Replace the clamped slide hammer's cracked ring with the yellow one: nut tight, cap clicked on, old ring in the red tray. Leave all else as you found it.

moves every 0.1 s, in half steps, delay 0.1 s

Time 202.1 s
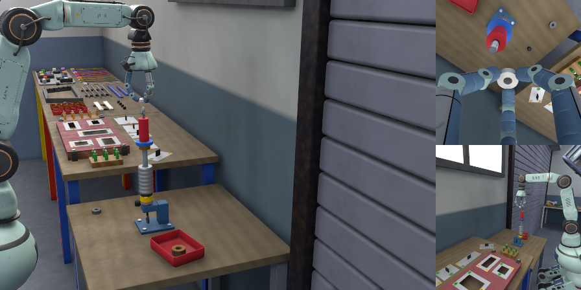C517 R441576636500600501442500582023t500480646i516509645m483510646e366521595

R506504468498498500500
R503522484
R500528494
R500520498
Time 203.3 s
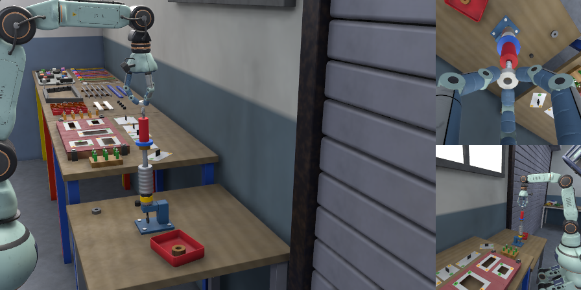C517 R442578628500600500440500580023t500480646i516510645m483509645e364520593

R498510500
R500510500
R500510500
R500510500i492495496m509495496
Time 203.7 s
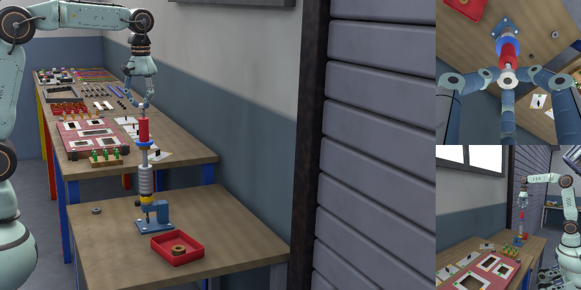C517 R442581628500600500440500580023t500480646i516510645m483509645e363520593

R500510500
hold
R500502500
hold
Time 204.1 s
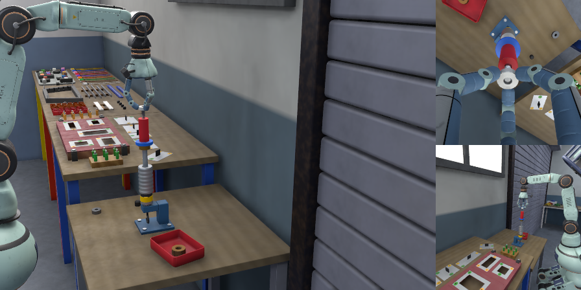C517 R442582628500600500440500580023t500480646i516509645m483510645e363520593

hold
R500508500
R500516500
R500524500
R500530500
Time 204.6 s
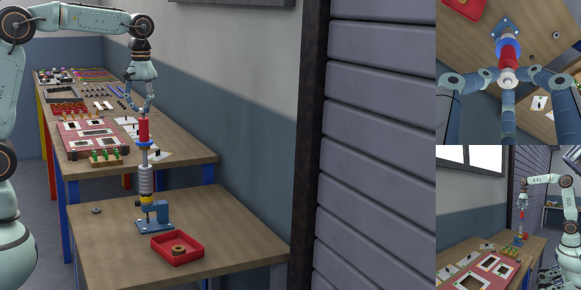C517 R442585628500600500440500580023t500480646i516509645m483510645e363520593

R500526500
R498518500t500505498i494496497m507496497
Rt500502499i498499499m502499499
R500502500500502500500t500499500i501501500m499500500
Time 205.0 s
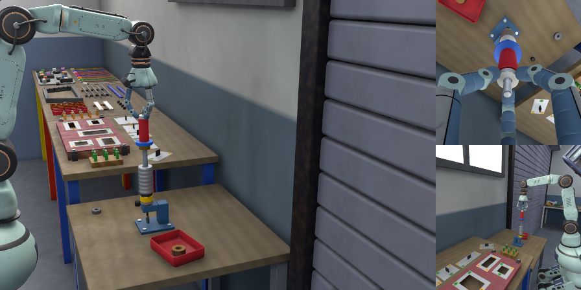C517 R442589628500600500440500580023t500480646i517509646m483510645e364520593

Rt500497500i502502500m497501500
R500500500500502500500t500495500i503502500m496502500
hold
R500500500i504502500
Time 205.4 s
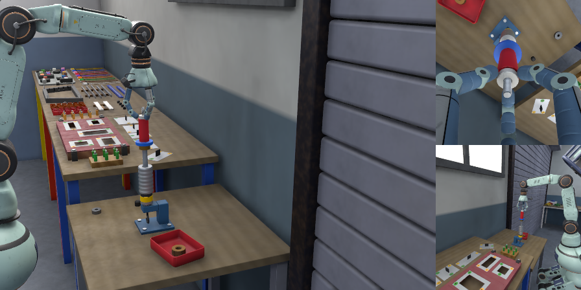C517 R442589628500600500442500581031t500476646i519511646m480511645e364520593

R500498500i503502501m498501501
R500486500t500499501i503502501m498501501
R500470500m498501501
R500448500
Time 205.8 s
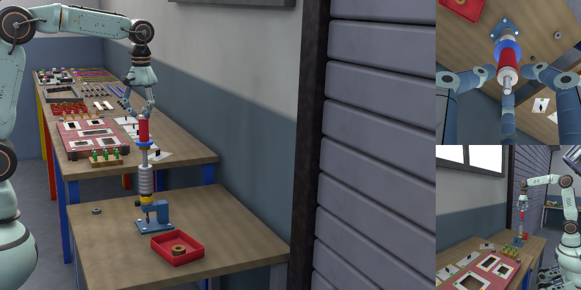C517 R442587628500600500442500581036t500474646i523513646m478513646e363520593

R498434500t500495500i505503500m495503500
R492446499500498500500
R484474497500496500500
R472512496500494500500
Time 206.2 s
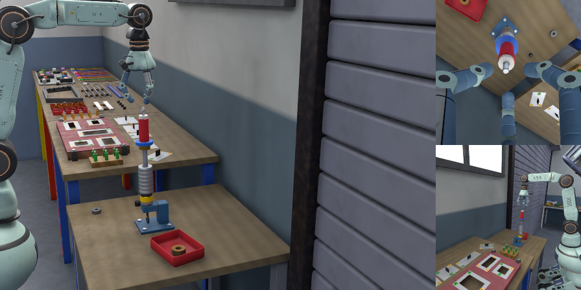C517 R441576628500600500441500581046t500469647i527515647m473515646e363520593

R458546497500490500500
R446570499500488500500
R440584500500486500500
R440588504500486500500
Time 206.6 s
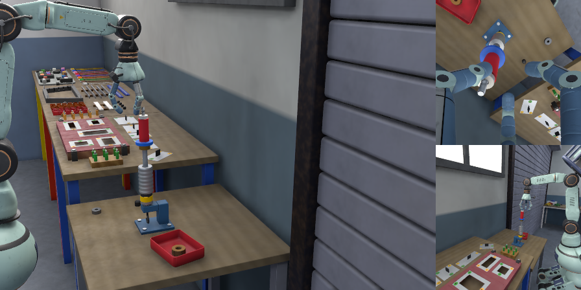C517 R431587628501600500435500576048t500469647i528516647m472516646e355518589

R441592510500484502500
R445592515500484502500
R449592521500486500500
R450592525500486500500
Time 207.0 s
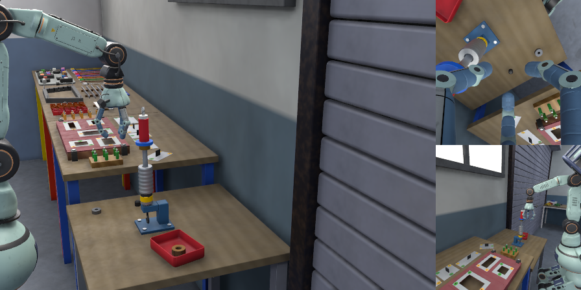C517 R419608630500600500426500568048t500469647i528516647m472516646e350517586

R452596529502484500500
R456596535502484500500
R459594540500486500500
R461596544500486500500
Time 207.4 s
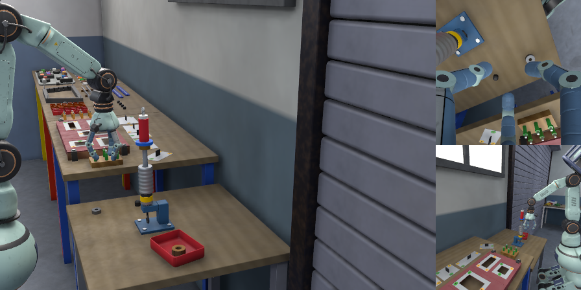C517 R409629637500600500419501559048t500469647i528516647m472516646e355518588

R463594544502486500500
R463592544502486500500
R463592544502486500500
R465594546502484500500
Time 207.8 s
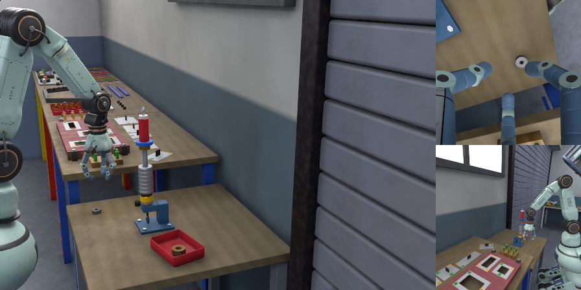C517 R400650647500600499413501550048t500469647i528516647m472516646e365521599

R467592544502486500500
R472592536500488500500
R478586527500492500500
R487564515502496500500
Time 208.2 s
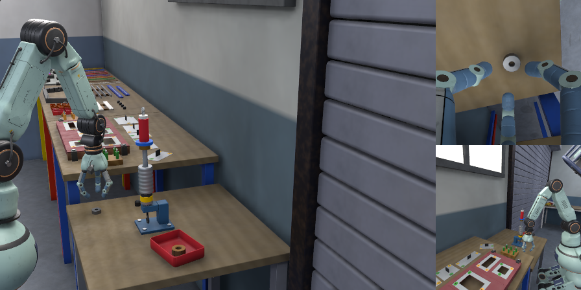C517 R394670656500600499409501541048t500469647i528516647m472516646e374530617

R496538506
R500520500
hold
hold
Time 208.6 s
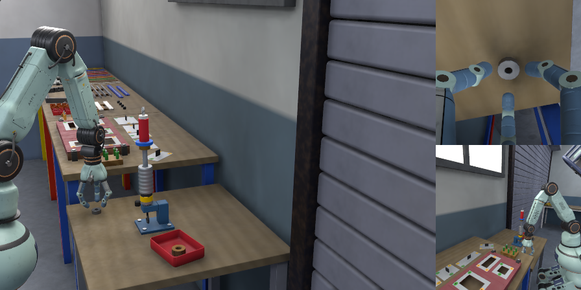C517 R393678657500600500408500540048t500469647i528516647m472516646e378536625

hold
R500506498
R500514498t500501500
R500522500t500504499i495497499m504498499
R500526500t500502500i498499500m502499500
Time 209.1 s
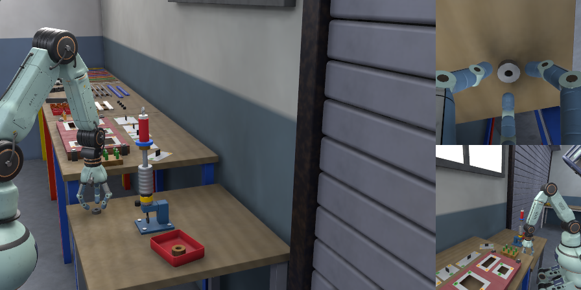C517 R393680657500600500408500540047t500469647i528516647m472516646e379537626

R498524500t500504499i495497499m505497499
R500516500t500504501i497498501m503499501
R500508500t500504500i497498500m503498500
R500502500500502500500t500504501i497498501m503498501
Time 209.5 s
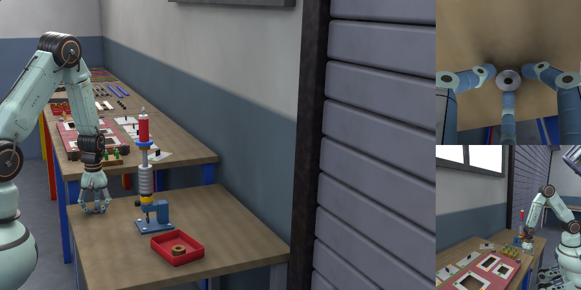C517 R392684657500600500408500540037t500474647i523513646m477514646e381540629

Rt500505500i496497500m504498500
R500500500500502500500i496498500m504498500
Rt500502499i497499499m502499499
Rt500506497i493496497m506496497
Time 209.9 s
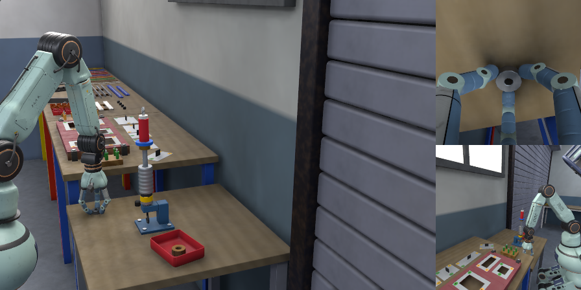C517 R392684657500600500409500541031t500477647i521512647m479512647e381540629

Rt500509496i489494495m511493495
Rt500510496i488493494m512493494
R500496500m512493494
R500486500
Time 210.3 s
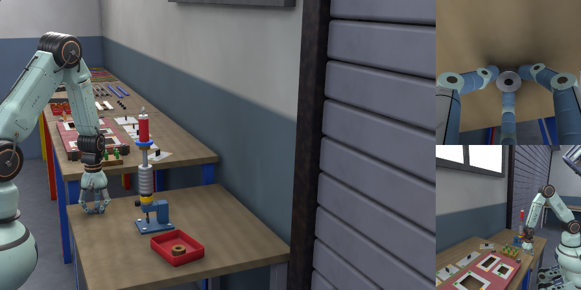C517 R392684657500600500409500541029t500478646i519511646m480512646e381540629

R500472500t500510496i488493494m512493494
R502448498
R508424495500498500500m512492494
R517408489500492500500
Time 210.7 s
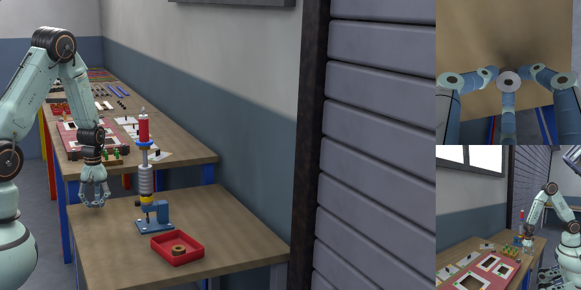C517 R393676657500600500409500541029t500478646i519511646m480512646e378536625

R527402484500488502500
R533402480498488502500
R535400478498488500500
R535400478500486500500
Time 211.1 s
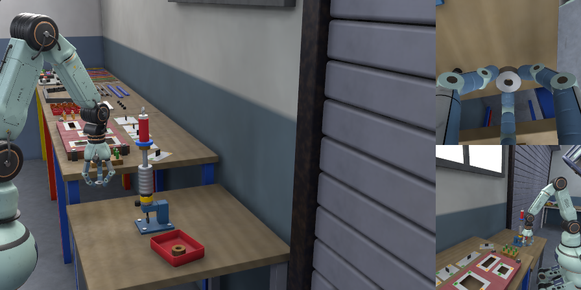C517 R399654653500600500406500533029t500478646i519511646m480511646e370526609

R537402478500486500500
R537402478498486500500
R535404478498486500500
R537400478500486500500
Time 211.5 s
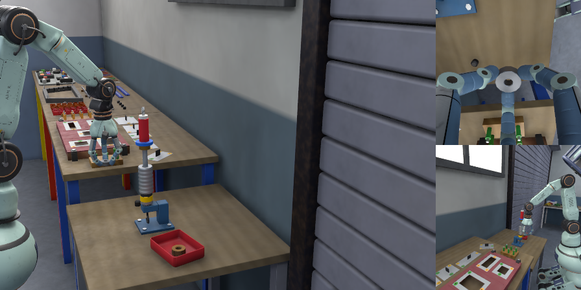C517 R406632648500600500403500523029t500478646i519511646m480511646e362520595

R537402478500486500500
R537404478498486500500
R537404478498486500500
R540404476500486500500
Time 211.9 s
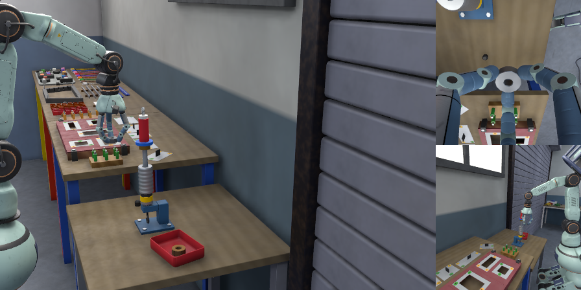C517 R414611643500600500401500512029t500478646i519511646m480511646e355518588

R542404475500486500500
R546406475500486500500
R550410473498486500500
R558416472498486500500
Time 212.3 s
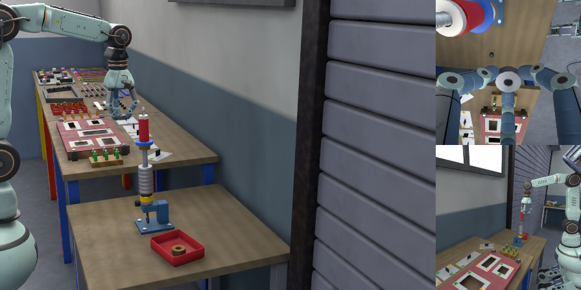C517 R424590637500600501400500502029t500478646i519511646m480511646e353518587

R562424470500486500500
R564438470500486500500
R558456474498488498500
R543484481498492498500
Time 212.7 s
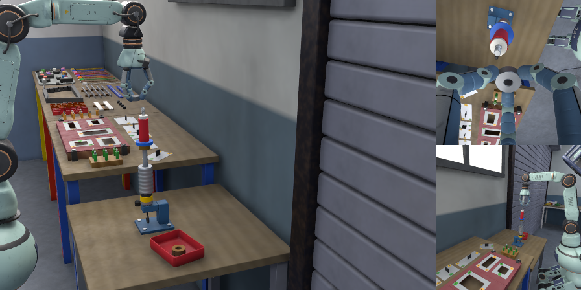C517 R437574630500600500400500491029t500478646i519511646m480511646e359519591

R527508488
R512522495500498500500
R504526498
R502518500
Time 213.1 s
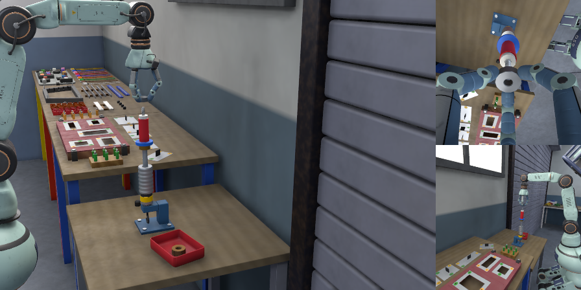C517 R442576628500600500401500488029t500478646i519511646m480511646e364520593

hold
hold
hold
R498502500
R498506500
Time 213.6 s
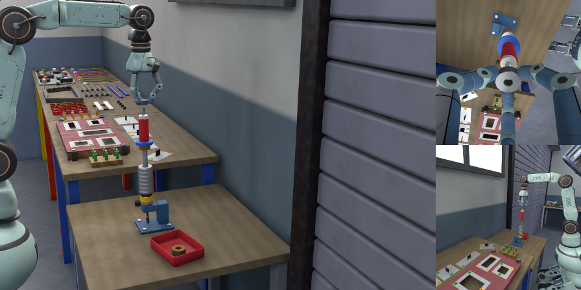C517 R442578628500600500401500488029t500478646i519511646m480511646e364520593

R498510500
R500510500i488494494m513494494
R500508500
R500510500
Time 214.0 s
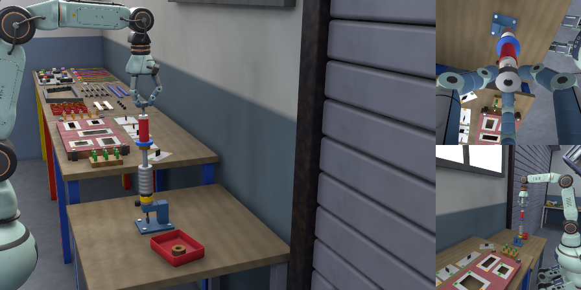C517 R442580628500600500401500488029t500478646i519511646m480511646e363520593

R500510500
R500508500
R500510500
R500510500
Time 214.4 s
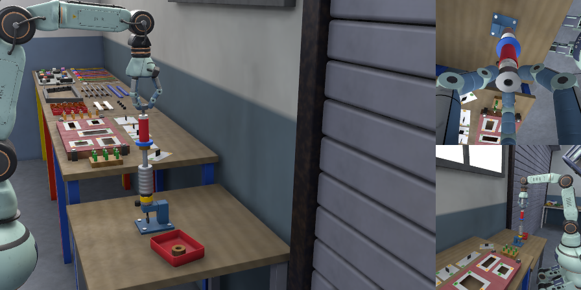C517 R442582628500600500401500488029t500478646i519511646m480512646e363520593

R500508500
R500508500
R500510500
R498510500
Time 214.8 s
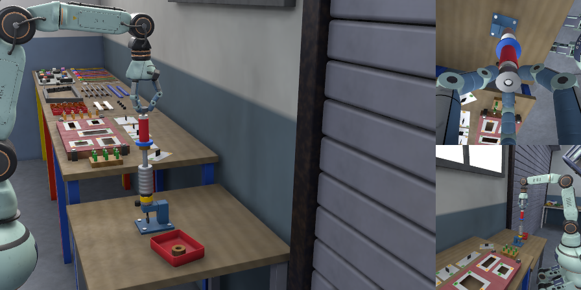C517 R442584628500600500401500488029t500478646i519511646m480512646e363520593

R498508500
hold
R500498500
hold
Rt500511495i488494495m512492494
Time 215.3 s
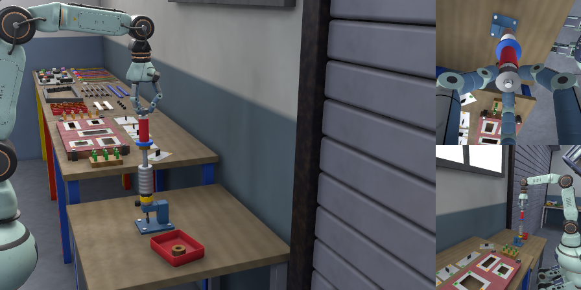C517 R442585628500600500401500488029t500478646i519511646m480511646e363520593

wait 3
R498498500500546500500t500512495i485493493m515491493
R498500500500592500500t500514494i483491492m517490492
R498500500500608500500t500515493i482491491m517489491
R498498500500608500500
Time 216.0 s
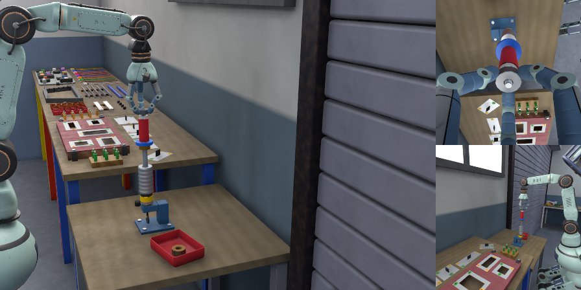C517 R442585628500600500405500532028t500478646i519510646m480512646e363520593

R500500502500608500500i482492491
R500500502500610500500
R500498502500608500500
R500498502500610500500
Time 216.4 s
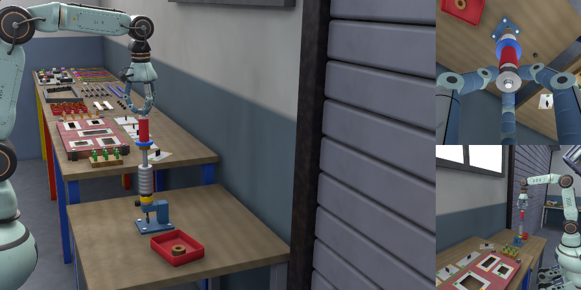C517 R442585628500600500458500591028t500478646i519510646m480512646e363520593

R500500500500612500500
R500500500500610500500
R500498502500608500500
R500498500500608500500
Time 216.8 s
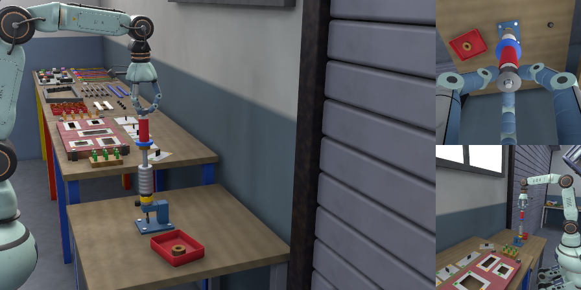C517 R442585628500600500539500592028t500479646i519510646m480512646e363520593

R500500500500610500500
R500500500500608500500
R502498500500608500500i482493492m517488491
R502498500500610500500
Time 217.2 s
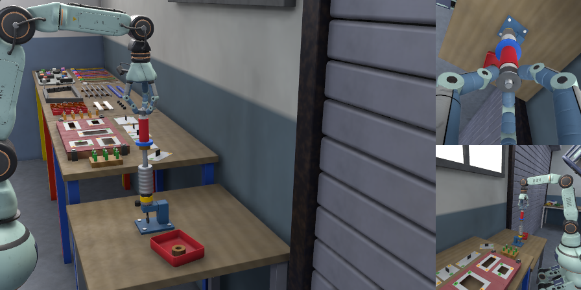C517 R442585628500600500594500535028t500479646i519510646m480512646e363520593

R500500500500610500500
R500500500500612500500
R500498500500610500500
R500498498500608500500
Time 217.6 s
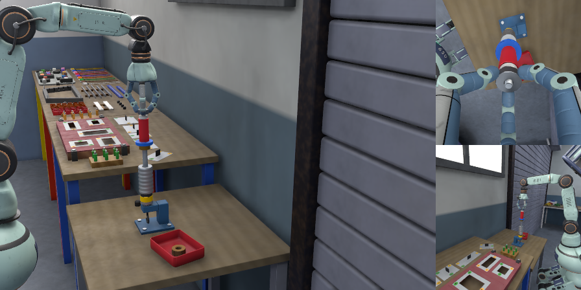C517 R442585628500600500589500454028t500479646i519511646m480511646e363520593

R500500498500610500500
R500500500500610500500
R498498500500608500500
R498498500498610500500
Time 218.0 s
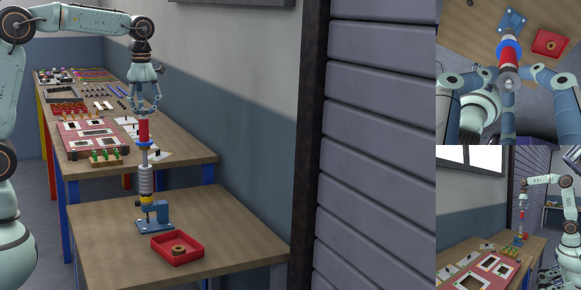C517 R442585628500600500527500404028t500479646i519511646m480511646e364520593

R498500500498610500500
R498500500500612500500i481493491
R498498500500610500500
R498500500500600500500t500511496i485494494m513491494
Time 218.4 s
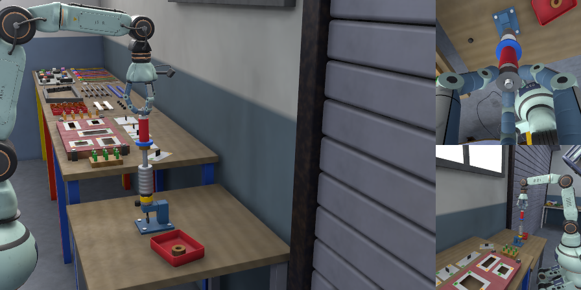C517 R442585628500600500447500415028t500479646i519511646m480511646e363520593

R498500500500560500500t500504498i495498498m505497498
R498500500500512500500t500499500i501500500m499500500
R498500502500456500500t500497500i503502500m497501500
R498500502500412500500t500496500i504503500m496502500
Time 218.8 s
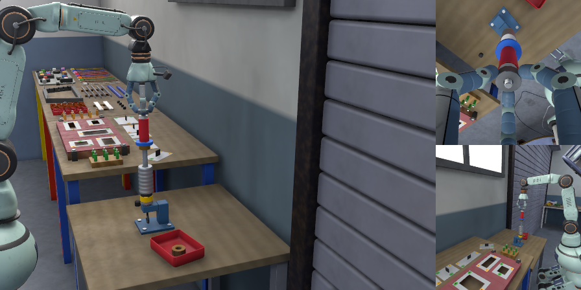C517 R442585628500600500424500435032t500477646i521511647m479512646e363520593

R500500500500392500500t500493500i506504500m494504500
R500500500500388500500m496503500
R500500500500392500500i503502500
R500500500500390500500
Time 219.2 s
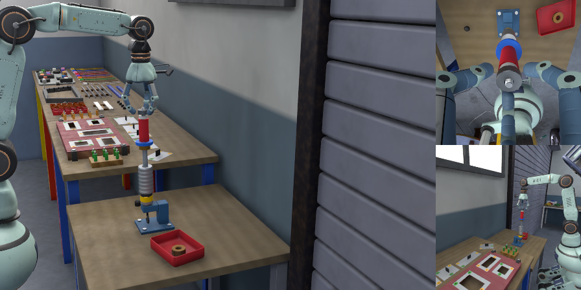C517 R442585628500600500494500400045t500470646i526515647m474515646e363520593

R500500500500390500500
R500500500500388502500
R500500500500388502500
R500500500502390500500
